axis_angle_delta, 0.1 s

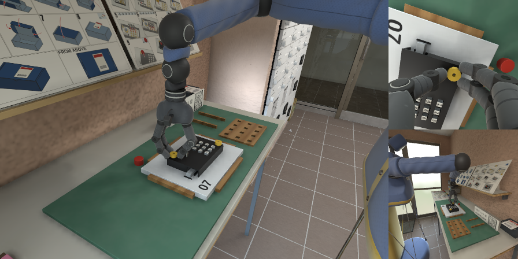R 661 -87 81, -1 0 -100, 97 24 0, 18, tips 0 -22 177, 15 19 178, -15 18 178. Base. Camera 289 493 522, 41 -79 -46, -87 -49 6

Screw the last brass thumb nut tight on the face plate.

position: 0.0 0.0 0.1; rotation: 0.00 0.00 1.00 22.0; gripper: 2.2; thumb: 0.0 -0.2 0.0; index: 0.0 0.2 0.0; middle: 0.0 0.2 0.0
